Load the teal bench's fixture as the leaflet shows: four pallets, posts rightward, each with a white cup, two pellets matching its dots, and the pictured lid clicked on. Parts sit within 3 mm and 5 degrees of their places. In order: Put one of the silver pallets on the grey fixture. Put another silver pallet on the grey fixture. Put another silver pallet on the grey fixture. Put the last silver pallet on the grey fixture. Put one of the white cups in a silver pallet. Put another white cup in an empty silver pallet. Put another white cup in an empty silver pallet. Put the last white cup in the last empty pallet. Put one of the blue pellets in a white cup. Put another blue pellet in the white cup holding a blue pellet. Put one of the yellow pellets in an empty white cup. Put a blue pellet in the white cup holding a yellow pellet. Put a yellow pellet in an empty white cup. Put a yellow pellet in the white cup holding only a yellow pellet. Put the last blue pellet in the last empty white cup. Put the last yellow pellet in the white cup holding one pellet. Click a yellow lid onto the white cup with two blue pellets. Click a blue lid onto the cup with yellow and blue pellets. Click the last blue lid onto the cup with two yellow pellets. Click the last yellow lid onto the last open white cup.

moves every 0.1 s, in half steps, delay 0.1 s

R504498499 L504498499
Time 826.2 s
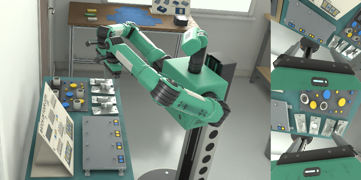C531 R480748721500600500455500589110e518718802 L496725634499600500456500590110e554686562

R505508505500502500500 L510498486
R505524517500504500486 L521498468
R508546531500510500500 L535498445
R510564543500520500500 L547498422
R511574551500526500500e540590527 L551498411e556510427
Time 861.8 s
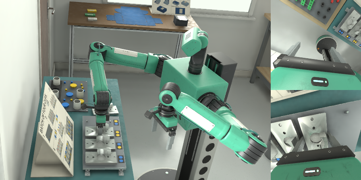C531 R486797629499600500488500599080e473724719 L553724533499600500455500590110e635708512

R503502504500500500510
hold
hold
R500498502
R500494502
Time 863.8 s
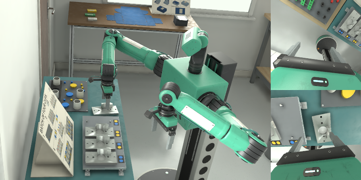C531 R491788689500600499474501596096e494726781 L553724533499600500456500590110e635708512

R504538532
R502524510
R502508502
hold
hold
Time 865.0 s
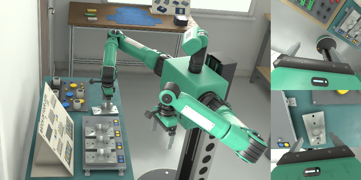C531 R491794692500600500473500596096e496728784 L552724533499600500455500590110e635707512

R500514502
R500528502
R498538502
R498544502498502500500
R500538502
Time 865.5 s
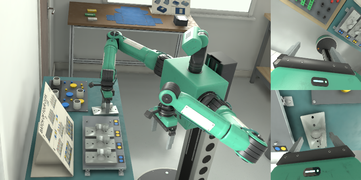C531 R490802692500600500474500597096e496731783 L552724533499600500455500590110e635707512

R502526502
R502512502
hold
hold
R502498502500500500460
R500498502500500500460
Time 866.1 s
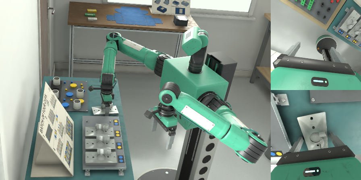C531 R490806692500600500474500597096e495732783 L552724533499600500456500590110e635707512

R500498500500500500460
R502498500500500500490
R502498500500500502490
R502498500500500500490
R502500502500500500500
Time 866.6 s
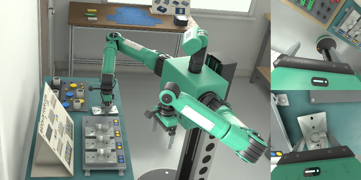C531 R490806692500600500474500597080e495732783 L552724533499600500455500590110e635707512

hold
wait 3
R502478500
R500454498e502480502
R497432486e494470491
R496420468500502500500
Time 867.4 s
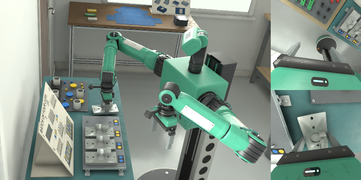C531 R490800692500600500474500597080e495729783 L552725533499600500456500590110e635708512

R491434441500508500500
R487456417500510502500
R485466405500510502500
R485470405500512500500e452472403
R487474409498512500500e461474408
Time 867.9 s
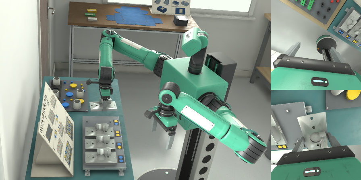C531 R487786672500600500482500598080e483721761 L552724533499600500455500590110e635708512

R489480415498510500500e468482414
R492504436498506500500e477496431
R495528460
R497540484
R500538500
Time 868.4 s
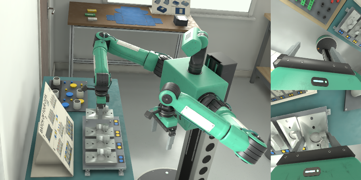C531 R484788653500600499488501599080e477721745 L552724533499600500455500590110e635708512

R501522506
hold
R502496502
hold
hold
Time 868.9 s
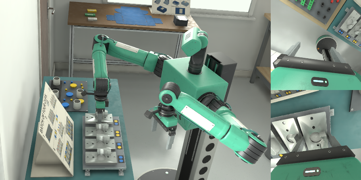C531 R484792654500600499488501599080e477722745 L553724533499600500456500590110e635708512

R500502502
R500508502
R502512502
R502512502
R500512502
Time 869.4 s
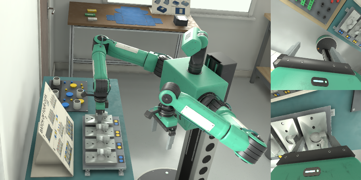C531 R484795654500600499488501599080e476724745 L552724533499600500455500590110e635708512

R500512502
R502506502
hold
hold
R502502502500502500510
hold
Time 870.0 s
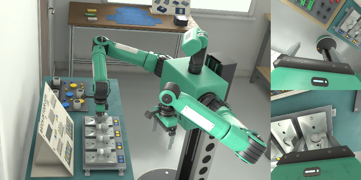C531 R484797654500600499488501599080e476725745 L553724533499600500455500590110e635708512

hold
hold
R500494502
R500474502
R499450504
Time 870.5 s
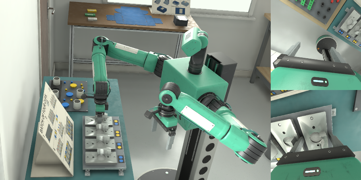C531 R484796654500600499489501599090e476724745 L552724533499600500455500590110e635708512

R490430512e509466515
R480424526500500500468e514464530
R459450552e520484553
R438484574
R430504586
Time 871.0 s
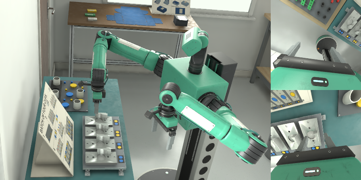C531 R475782664500600499489501599058e481719757 L553725533499600500455500590110e635708512

R432508586500498502500
R432510584
R433510581e525514546
R435514579502500500500e524508540
R442520572
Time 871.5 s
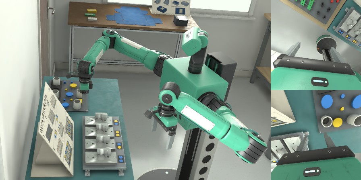C531 R456785687500600499488501599058e489724774 L553724533499600500455500590110e635708512

R460530550
R481534528
R494520511
hold
R502498500
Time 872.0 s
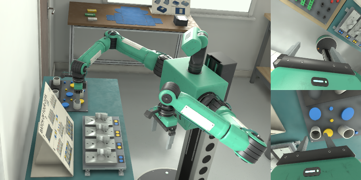C531 R449791695500600500488500599058e491727777 L552724533499600500456500590110e635708512

hold
R502500500
R498506500
R496512499
R498514500
R502514502
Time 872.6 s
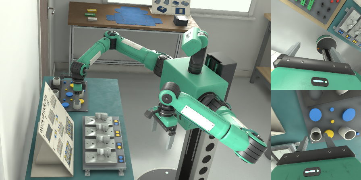C531 R449794694500600500488500599058e490728776 L552724533499600500456500590110e635708512

R502508502
hold
hold
R502498500500500502460
R502498500500500502460
R502498500500500500460
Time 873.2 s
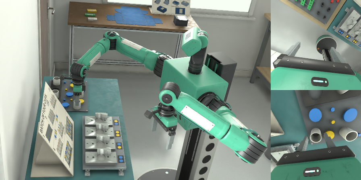C531 R449795694500600500488500599045e490728776 L552724533499600500455500590110e635708512

R502498502500500500490
R502498502500500500490
R500498502500500500490
hold
R502498500
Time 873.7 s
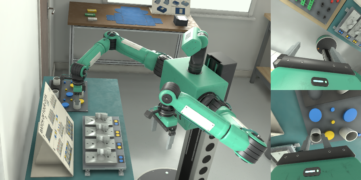C531 R448795694500600500488500599041e490728776 L552724533499600500455500590110e635708512

hold
hold
hold
R504474497
R506450489
R519446458e485472472
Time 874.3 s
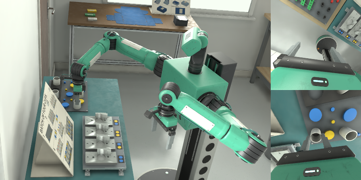C531 R449792694500600500488500599041e490727776 L552724533499600500455500590110e635708512

R531450423
R536464406
R539478399
R543482399
R543482401e468480414
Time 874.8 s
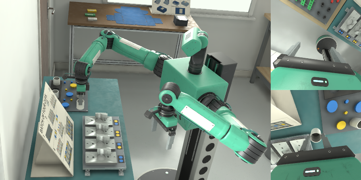C531 R457782671500600501488499599041e481720757 L552724533499600500455500590110e635708512

R541482399e471478410
R541482399e475486409
R541484399e480486404
R539484401e486486403
R541482401e490490402
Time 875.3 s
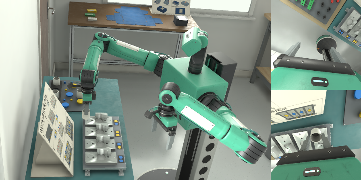C531 R468777642500600501488499599041e475715731 L552724533499600500455500590110e635708512

R541482401e496490399
R541484399e502490398
R541484399e508492397
R541482401e514492398
R539482401e520494399
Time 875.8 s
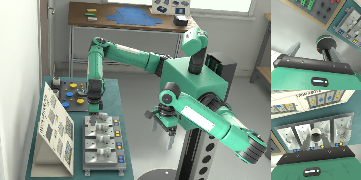C531 R480773613500600501488499599041e477712703 L553724533499600500455500590110e635708512

R539482401
R539484403
R538492406
R535500414
R525516438
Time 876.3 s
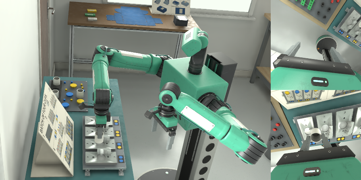C531 R490770586501600501488499599041e485712676 L553724533499600500455500590110e635708512

R514532467
R504540491
R500542502
R501542506
R501540508
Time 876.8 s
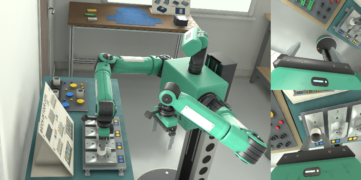C531 R493780579500600500488500599041e486719671 L552724533499600500456500590110e635708512

R501532508
R501522504498500500500
R501512504
hold
hold
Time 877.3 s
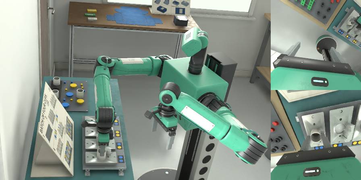C531 R493787579500600500488500599041e486721672 L553724533499600500455500590110e635708512

hold
hold
hold
R501498504
hold
hold
R501498504500500500513
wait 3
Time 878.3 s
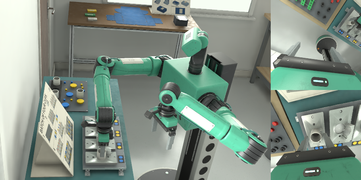C531 R493787580500600500488500599054e486721672 L553724533499600500456500590110e635708512

R500494502
R501476504e504486497
R500456510e503472504
R489454543
R479462577500500500504
R473478596
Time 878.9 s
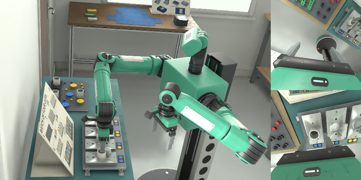C531 R491779586500600500488500599054e482715681 L553725533499600500455500590110e635708512

R470494603
R470504603
R472504603
R472504605
R472504605e489500597
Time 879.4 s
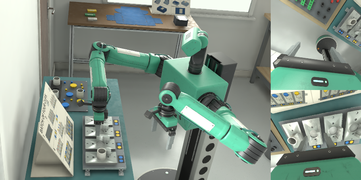C531 R483778613500600499488501599058e475715709 L553724533499600500455500590110e635708512

R470504605e495500596
R470504605e501502595
R472504603
R472504603
R472504603
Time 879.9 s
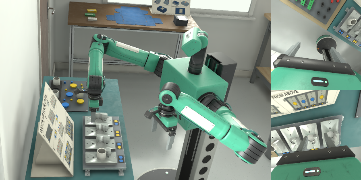C531 R475780642499600499488501599058e476716737 L553724533499600500456500590110e635708512

R472504603
R472504603
R472502603e530512588
R472502603e536508585
R472504603
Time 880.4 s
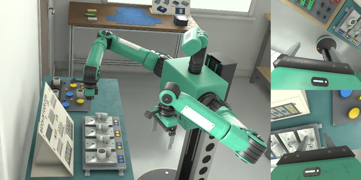C531 R466781670499600499488501599058e484719764 L552724533499600500456500590110e635708512

R472506603
R470504601
R470504601
R472504601
R474504600e547516555
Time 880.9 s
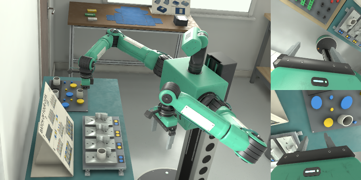C531 R458783698500600499488501599058e497726785 L552724533499600500456500590110e635708512

R474504600e548514552
R474512594e542514541
R477524584
R485532553
R494536525
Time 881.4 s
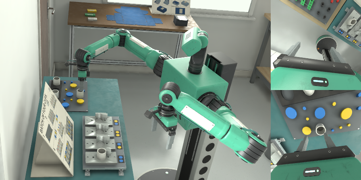C531 R451787724500600499488501599058e509731797 L552724533499600500455500590110e635708512

R499522508
R502506502
hold
hold
hold
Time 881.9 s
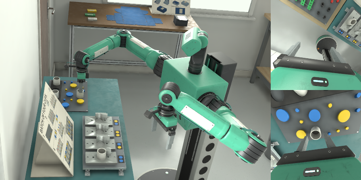C531 R450792725500600500488500599058e509731797 L552724533499600500456500590110e635708512

hold
R502498498
R502496498
hold
R502498500
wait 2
R500506500
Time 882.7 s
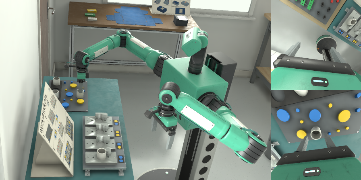C531 R450792725500600500488500599058e509731797 L552724533499600500456500590110e635708512

R498514500
R498514500
R500512502
R502508502
hold
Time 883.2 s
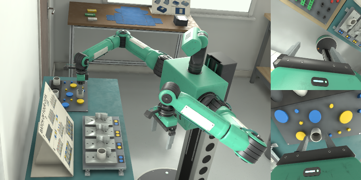C531 R449795725500600500488500599058e509732796 L552724533499600500455500590110e635708512

hold
R502498500500500500460
R502498500500500500460
R502498500500500500460
R502498502500500500490
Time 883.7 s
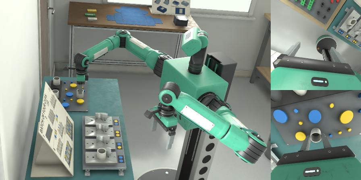C531 R449795725500600500488500599041e508732796 L552724533499600500455500590110e635708512

R502498502500500500490
R502498500500500500490
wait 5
R502474500
R503450493
R514438465
R524440433
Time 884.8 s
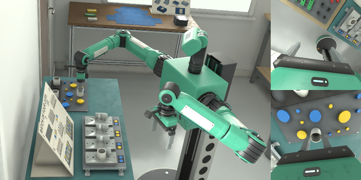C531 R450789724500600500488500599041e507730795 L552724534499600500455500590110e635708512

R531454411e455470455
R535472402
R537480400
R537482400
R536482398
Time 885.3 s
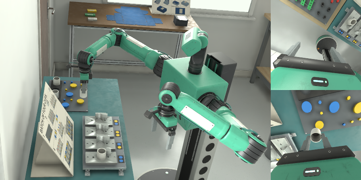C531 R458779698500600500488500599041e494723781 L552724533499600500455500590110e635708512

R536482398e452468423
R537484400
R537482400
R537482400
R535482400e466474404
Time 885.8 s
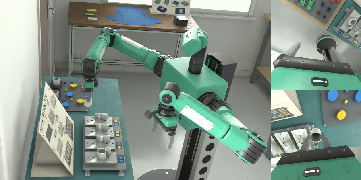C531 R468774669500600500488500599041e482716758 L552724533499600500455500590110e635708512

R535484402
R535482400
R537482400
R537482400e487482397
R535484402e494482398
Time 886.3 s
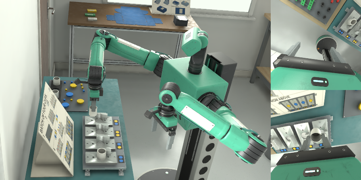C531 R478770641500600500488500599041e476710730 L553724533499600500455500590110e635708512

R535484402e499484396
R535484402
R535486402
R532500409
R527518424
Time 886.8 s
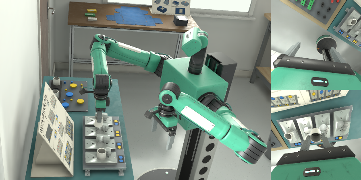C531 R487766612500600500488500599041e478708702 L553724533499600500455500590110e635708512

R518534456
R507544484
R500544500
R501542504e497518494
R503542506
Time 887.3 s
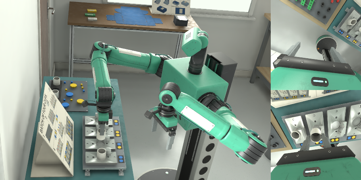C531 R490777603500600500488500599041e478713695 L552724533499600500456500590110e635708512

R501540508
R501532506
R501524506
R501512504
hold
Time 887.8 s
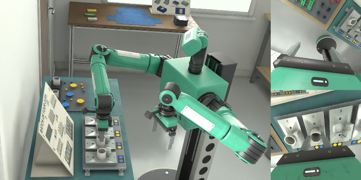C531 R490787604500600500488500599041e477717695 L553724533499600500455500590110e635708512

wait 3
R503498504
hold
R501498504
R501498504
hold
hold
R501498504500500500514
